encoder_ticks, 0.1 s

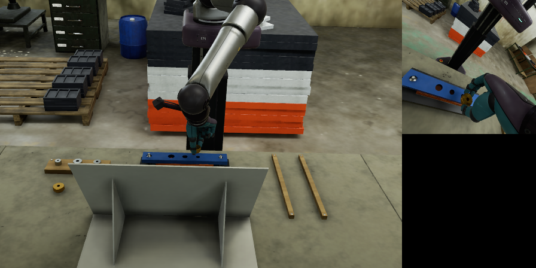R joints -15 87 -51 53 -128 -97 -15, 558 -53 106, 1 0 -100, -97 23 -1, 24, tips 15 28 124, 24 66 125, 7 67 125, -10 43 56, -22 42 51. Torso joints 862. Base. Camera 1648 -75 771, -87 3 -49, 1 100 4
1880,3034,1464,2652,592,939,1879,24,15,28,124,24,66,125,7,67,125,-10,43,56,-22,42,51,862,0,0,2048

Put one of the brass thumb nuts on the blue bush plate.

1722,3021,1448,2741,485,1021,1659,9,17,45,119,23,58,123,6,59,122,-10,43,56,-22,42,51,862,0,0,2048
